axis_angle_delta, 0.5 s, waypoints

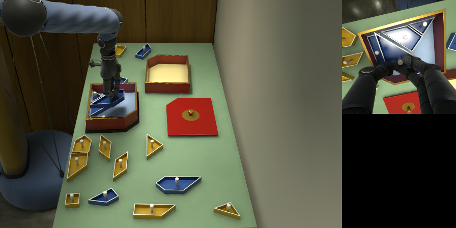R 438 -469 935, 0 4 -100, 44 90 4, 3, tips 0 -13 177, 15 17 178, -15 8 177. Base. Camera 350 -1903 1955, 19 76 -62, 97 -23 2

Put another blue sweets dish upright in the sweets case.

position: 0.1 -0.1 -4.9; rotation: 0.05 0.91 -0.40 1.0; gripper: 0.0; thumb: 0.0 0.3 -0.1; index: 0.0 -0.4 -0.1; middle: 0.0 0.0 0.0
base: 0.0 0.0 0.0
